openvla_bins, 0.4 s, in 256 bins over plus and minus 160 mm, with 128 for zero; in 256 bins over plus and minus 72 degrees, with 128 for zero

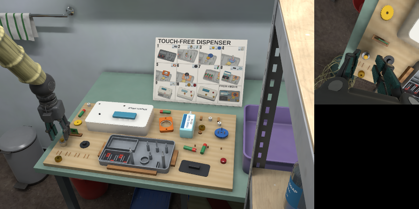R -387 115 1214, 8 80 59, 99 -3 -10, 43. Base. Camera 866, -8 -80 -59

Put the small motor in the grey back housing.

127 137 136 129 128 128 99 128 128 128
